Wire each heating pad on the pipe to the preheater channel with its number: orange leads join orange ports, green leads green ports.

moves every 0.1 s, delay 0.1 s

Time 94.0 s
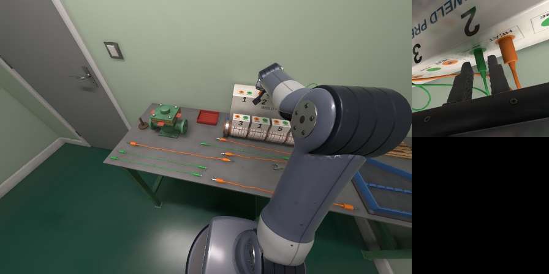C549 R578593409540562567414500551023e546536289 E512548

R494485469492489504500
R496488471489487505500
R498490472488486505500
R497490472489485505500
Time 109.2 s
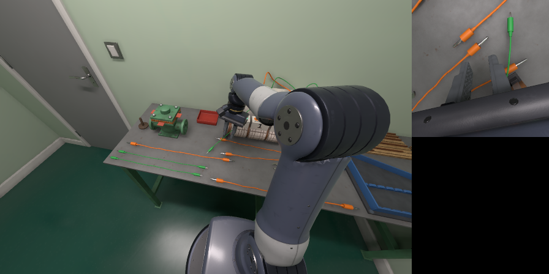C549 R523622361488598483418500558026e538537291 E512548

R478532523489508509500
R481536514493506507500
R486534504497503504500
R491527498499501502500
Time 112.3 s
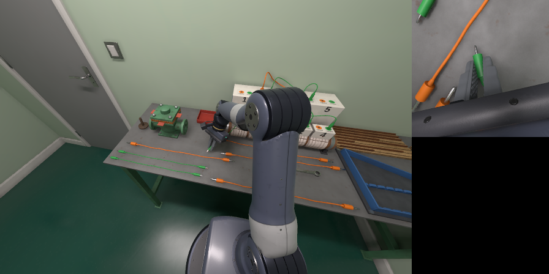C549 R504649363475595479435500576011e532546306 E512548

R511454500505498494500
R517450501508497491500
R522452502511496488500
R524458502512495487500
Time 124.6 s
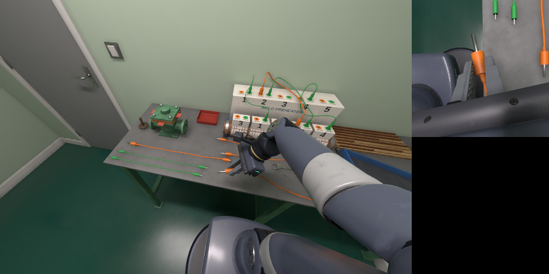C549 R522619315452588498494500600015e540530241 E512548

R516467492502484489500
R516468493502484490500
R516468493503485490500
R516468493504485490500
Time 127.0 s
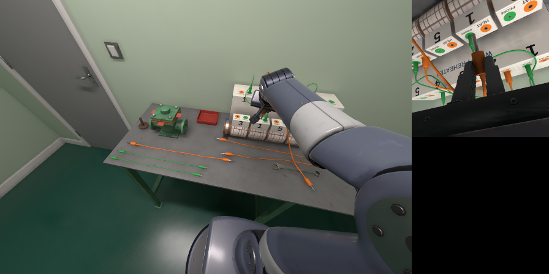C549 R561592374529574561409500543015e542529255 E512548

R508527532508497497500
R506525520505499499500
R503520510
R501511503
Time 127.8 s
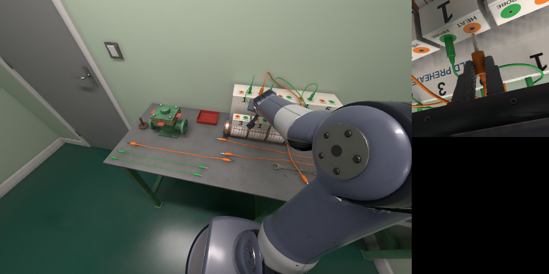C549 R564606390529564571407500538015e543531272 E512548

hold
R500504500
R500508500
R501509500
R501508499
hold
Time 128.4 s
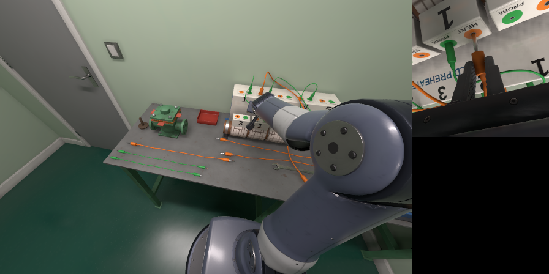C549 R564609390529564571407500538015e543531273 E512548

hold
hold
R500508500
R501516500
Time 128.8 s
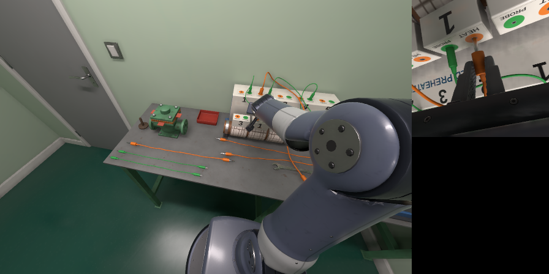C549 R564610390529564571407500538015e543531273 E512548

R501519500
R501519500
R501522501498500500500
R502518501
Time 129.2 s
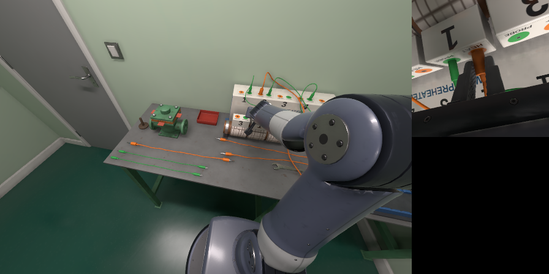C549 R564616390529563572407500537016e543532277 E512548

R502517501
R502516501
R501511500
R501505500
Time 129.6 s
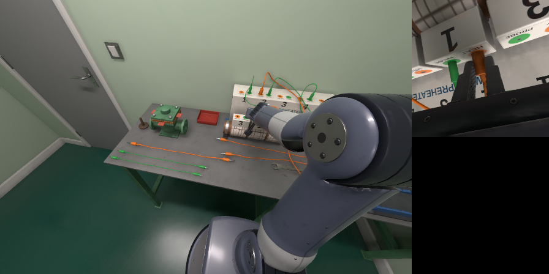C549 R564616390529562573407500537015e543532278 E512548

R501501500
R501498499
R501497499
R501497499500500500500
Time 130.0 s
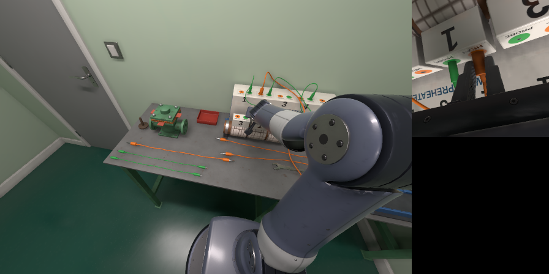C549 R564616390529564571407500537015e543532276 E512548

hold
hold
R501498499500500500513
R500499498
R498495491
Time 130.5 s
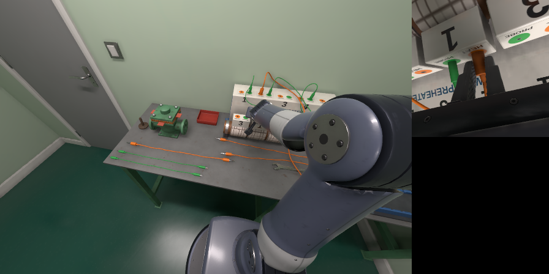C549 R564615390528564571407500537020e543532276 E512548

R495488484
R494483474497498501500
R495484467492496503500
R498487464488494504500
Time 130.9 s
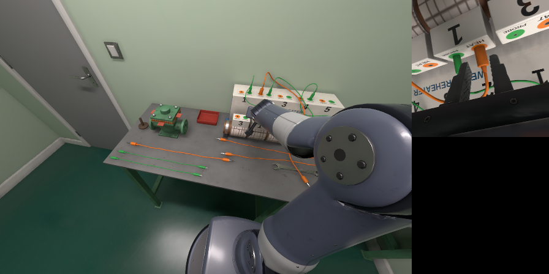C549 R562611383528566570407500536028e543530268 E512548

R501492463485491505500
R503494464484490505500
R503493464484490505500
R503493464484490504500
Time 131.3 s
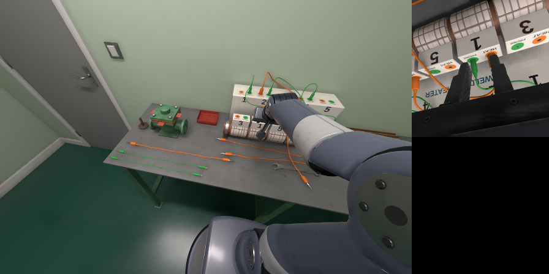C549 R562606368516580558403501525028e542529255 E512548

R503492463483490503500
R505493464483490503500
R506495467483491502500
R508498470483491501500
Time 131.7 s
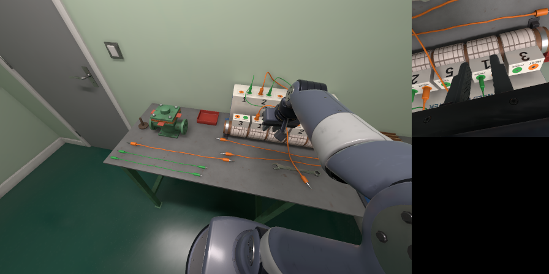C549 R564603352504592539401500510028e541529249 E512548

R509499473482491500500
R511501477482491500500
R512503479483491499500
R513505482483491498500
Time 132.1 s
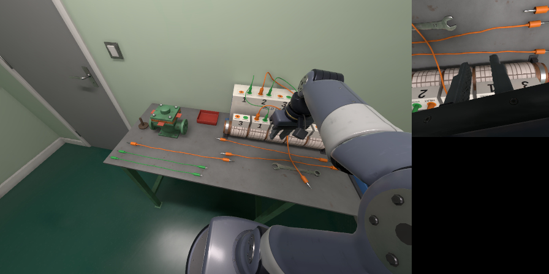C549 R567603340499599515400500496028e541529252 E512548

R513506485483491498500
R514508489483490498500
R515510492483490497500
R516511495484491496500
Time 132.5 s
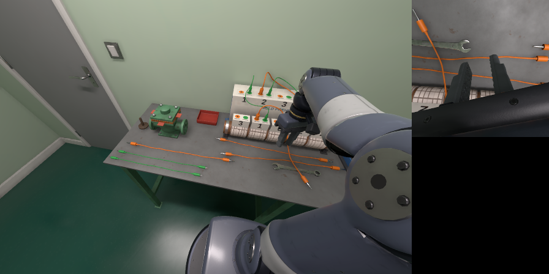C549 R573605334502599490402500482028e544529261 E512548

R517512497484491495500
R518514499484491495500
R519516502484491495500
R520516504485490494500
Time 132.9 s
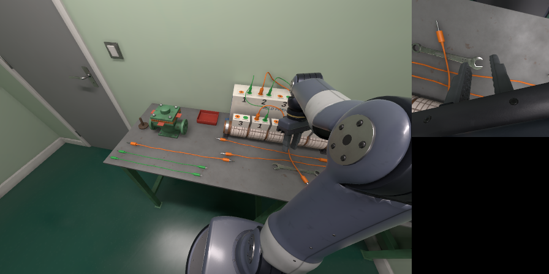C549 R580611333511594467405500469028e549532274 E512548

R519516506486491494500
R518515506487492494500
R516513506489493494500
R511510504492495495500
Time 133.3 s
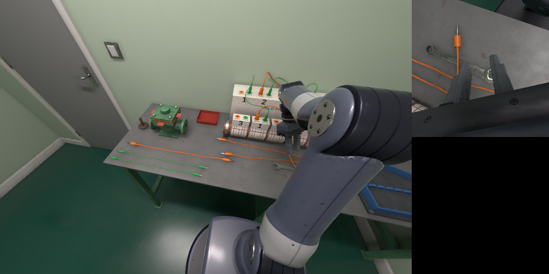C549 R588618335525583449410500456028e552537289 E512548

R507506502495496497500
R504503500
hold
hold
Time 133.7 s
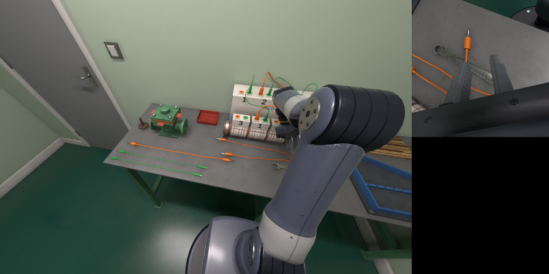C549 R592621336532577444413500451028e553540295 E512548

hold
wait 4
R504506497500502500500
R510514495500505500500
R515522493500507500500
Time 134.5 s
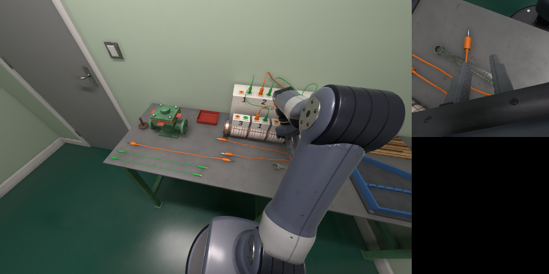C549 R592622336531577444412500452028e554540295 E512548

R518526492500509500500
R519528492500510500500
R520528492500509500500
R519528492500509500500
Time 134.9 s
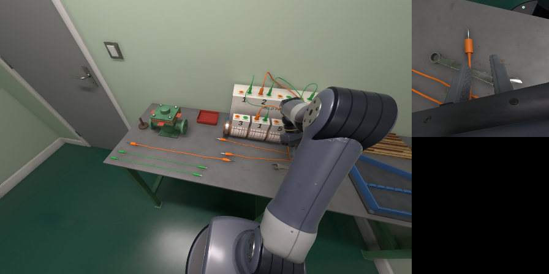C549 R600633333523577440407500464028e560544300 E512548

R517525493500508500500
R513519495500506500500
R509513496501504499500
R505506497501502499500
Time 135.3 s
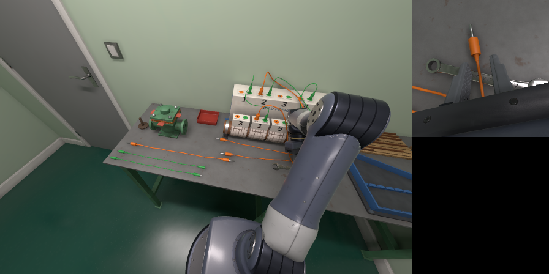C549 R607644330516576437403499475028e567549305 E512548

R501501498500501500500
hold
hold
R502502493
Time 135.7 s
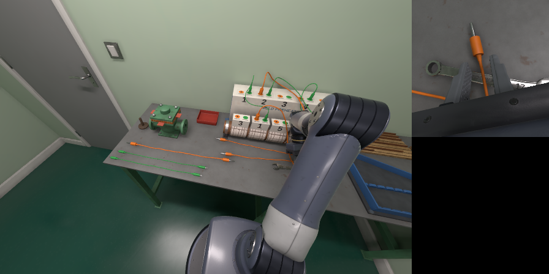C549 R608646330515577437403500477028e568550305 E512548

R505505485
R506510481
R505513481
R503512487
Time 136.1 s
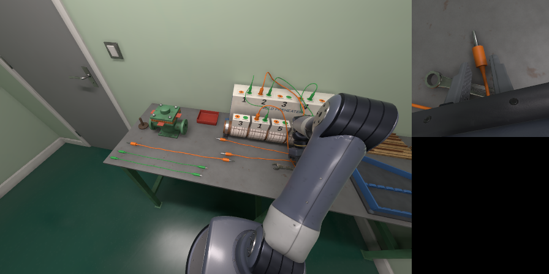C549 R610649324515577437403500477028e570549304 E512548

R502510493
R501506497
hold
R500501499500500500472
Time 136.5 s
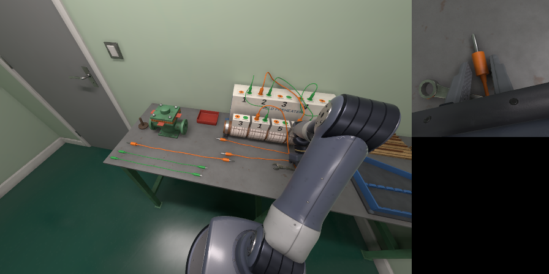C549 R611653321515577437403500477028e571550304 E512548

hold
hold
hold
hold
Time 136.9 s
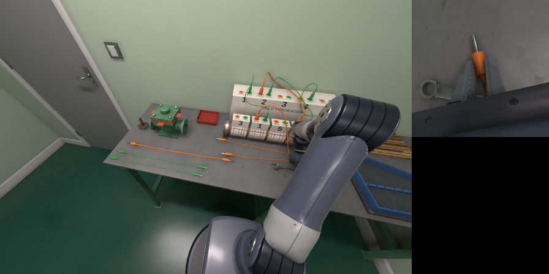C549 R611653321515577437403500477016e571550304 E512548

hold
R499493499
R498484499
R497472501502501500500
R495464503503501501500
R489458507505501502500
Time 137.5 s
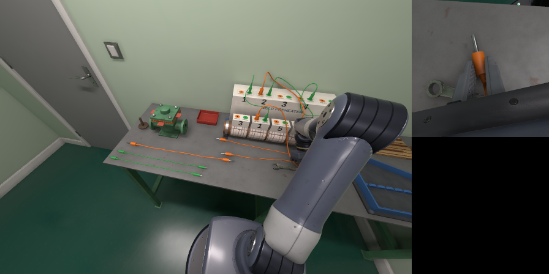C549 R610646321515577438403500478015e569547300 E512548

R483455511508502502500
R476456516512504502500
R472460519514505503500
R470462521516504503500
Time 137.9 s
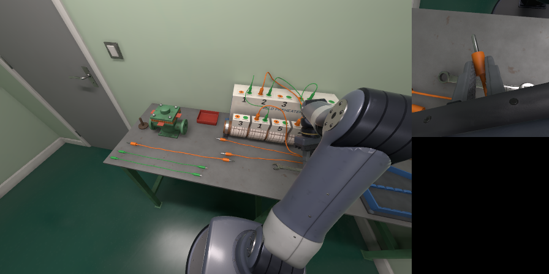C549 R603627326510585448402500481015e561539290 E512548

R469462522517504503500
R468461523517505503500
R469462523516505502500
R469462524516505502500
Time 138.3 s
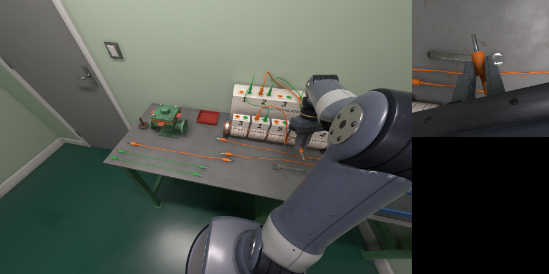C549 R590610336504595470401500488015e553533279 E512548

R470463525517505502500
R470463527518505502500
R471464529518505501500
R472466532517505501500
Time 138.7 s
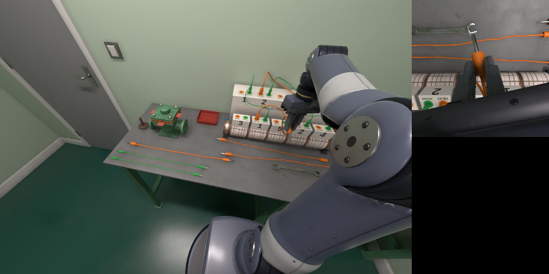C549 R576594348500600495400500495015e548531270 E512548

R473468535518504501500
R475470538518504500500
R476473540518505499500
R478477543518505499500
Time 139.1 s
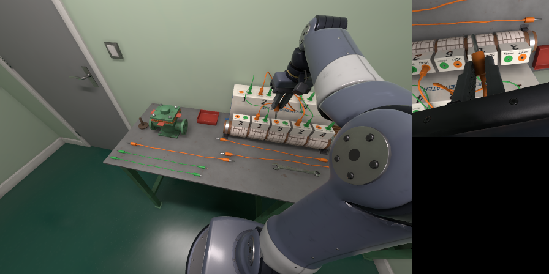C549 R564580363501598521400500502015e545530268 E512548

R480479547519505499500
R483483550518505499500
R484487553517505499500
R486491554517505498500
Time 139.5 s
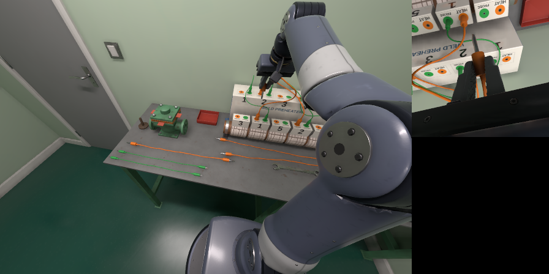C549 R555570383505589546400500510015e544531273 E512548

R488493554517504497500
R489493555517504497500
R490497552516504497500
R492513541513504498500
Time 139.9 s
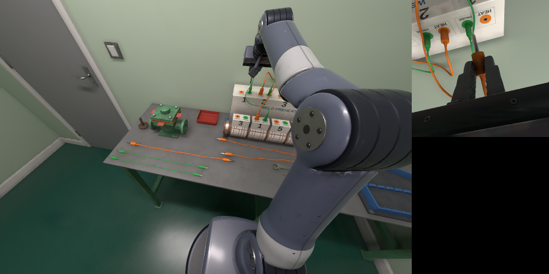C549 R548567407511575566401500517015e542534284 E512548

R494528527509503498500
R498535512505501498500
R500534502
R502527498
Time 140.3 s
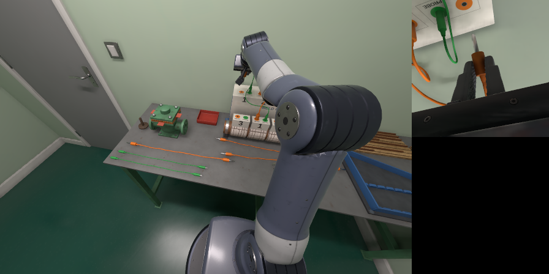C549 R545576420516564575402500521015e540537291 E512548

R502519497
R501509498
hold
R501500499
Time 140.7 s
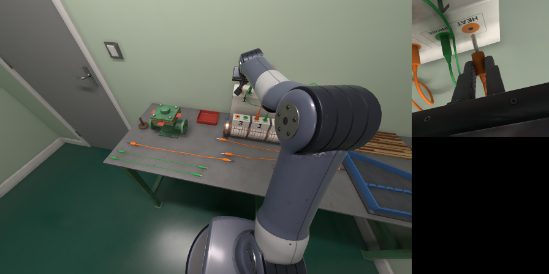C549 R545585420516564575402500520015e540537291 E512548

hold
hold
R502503499500500501500
R502506499
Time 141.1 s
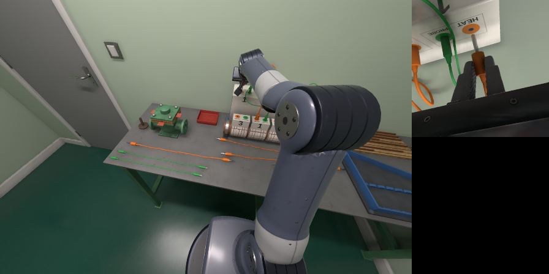C549 R545585420516564575402500520015e540537291 E512548

R502507500
R501505499
R501505499
R500504499
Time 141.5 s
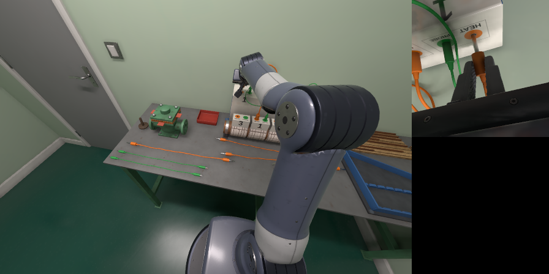C549 R546588420515564575402500520015e540537292 E512548

R501503499
hold
hold
hold
hold
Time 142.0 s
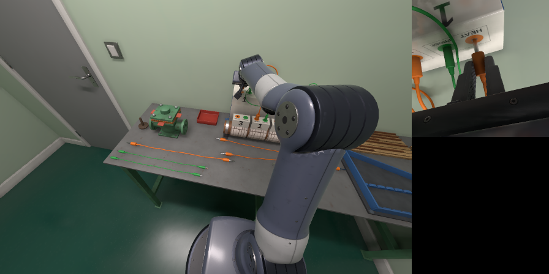C549 R546590420515564575402499520015e541537292 E512548

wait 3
R502507499
R502515499
R502519499
R502520500
R502523500497501500500
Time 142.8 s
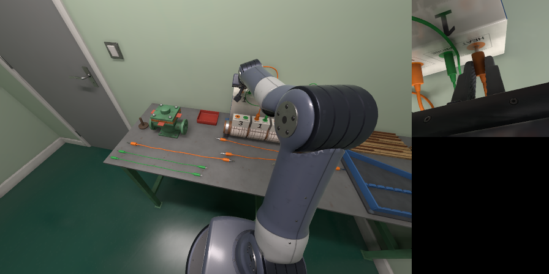C549 R546592420515563576402499520015e541537293 E512548

R502525500
R502517500
R502515499
R502510499
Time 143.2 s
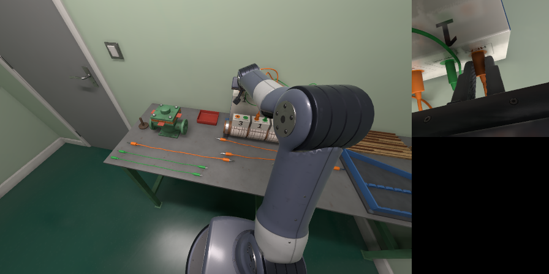C549 R546595421515562577402500520015e540538294 E512548

R502504499
R502500498
R502497498
R502496498499500500500
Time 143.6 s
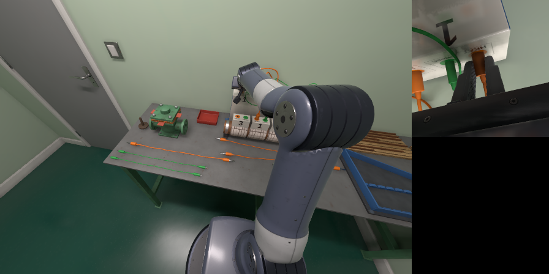C549 R546595420515564575402500520015e540538293 E512548

hold
hold
R502498498500500500513
R502498497
